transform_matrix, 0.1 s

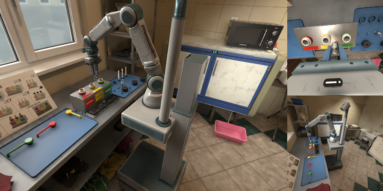R 510 74 1037, 0 0 -100, 6 -100 0, 23. Base. Camera -289 777 1483, 41 -74 -52, -86 -51 5
matrix: 0.998 0.056 -0.002 0.510 0.056 -0.998 0.000 0.074 -0.002 0.000 -1.000 1.037; gripper: 0.023
base: 0.000 0.000 0.000

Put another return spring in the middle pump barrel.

matrix: 0.998 0.057 -0.001 0.511 0.057 -0.998 0.002 0.108 0.000 -0.002 -1.000 1.030; gripper: 0.000
